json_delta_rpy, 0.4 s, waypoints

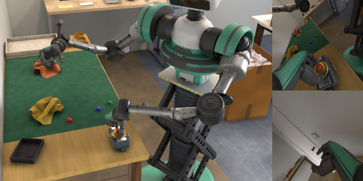R 532 -306 381, 28 96 -10, 96 -27 6, 24, tips 15 20 124, 15 74 125, 6 44 75, -10 40 66, -21 39 59. L 384 -96 61, -2 0 -100, 44 90 -1, 26, tips 15 -19 124, 15 -76 125, 6 -44 68, -10 -40 60, -21 -39 55. Base. Camera 1186 706 983, -64 -56 -53, -67 74 2

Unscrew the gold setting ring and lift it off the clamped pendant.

{"right": {"position": {"x": 0.0, "y": 0.1, "z": -0.2}, "grip": 0.24, "thumb": {"thumb_x": -0.2, "thumb_y": 0.6, "thumb_z": 0.2}, "index": {"index_x": -0.7, "index_y": 0.1, "index_z": -0.3}, "middle": {"middle_x": 0.0, "middle_y": 0.0, "middle_z": 0.1}, "ring": {"ring_x": -0.1, "ring_y": 0.1, "ring_z": 0.1}, "little": {"little_x": 0.4, "little_y": -0.1, "little_z": 0.0}}, "left": {"position": {"x": -1.2, "y": 0.1, "z": 1.9}, "rotation": {"roll": 0.5, "pitch": 0.3, "yaw": 43.5}, "grip": 0.12, "thumb": {"thumb_x": 1.3, "thumb_y": -13.6, "thumb_z": -2.7}, "index": {"index_x": 1.4, "index_y": 15.4, "index_z": -3.0}, "middle": {"middle_x": 0.0, "middle_y": 0.0, "middle_z": -4.0}, "ring": {"ring_x": 0.0, "ring_y": -1.0, "ring_z": -2.9}, "little": {"little_x": -0.1, "little_y": -1.3, "little_z": -2.8}}, "base": {"forward": 0.1, "left": -0.1, "turn_left": 0.0}}
